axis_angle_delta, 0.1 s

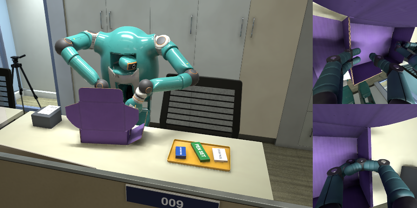R 547 -107 57, 35 -33 -88, 8 -92 38, 0, tips 0 -11 140, 12 -22 97, -12 10 140. L 517 97 85, 9 -48 -87, 6 -87 49, 20, tips 0 19 146, 12 -18 147, -12 -18 147. Base. Camera 1747 441 762, -90 -13 -41, -15 99 2

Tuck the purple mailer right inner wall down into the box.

right position: 0.1 -0.1 -0.1; rotation: -0.49 0.28 -0.82 0.3; thumb: 0.0 2.3 -1.2; index: 0.0 0.2 0.5; middle: 0.0 -1.8 -1.0
left position: -0.1 0.1 -1.0; rotation: -0.53 0.85 0.01 0.8; gripper: 2.6; thumb: 0.0 0.0 0.0; index: 0.0 -0.9 0.2; middle: 0.0 -0.5 0.1
base: 0.0 0.0 0.0
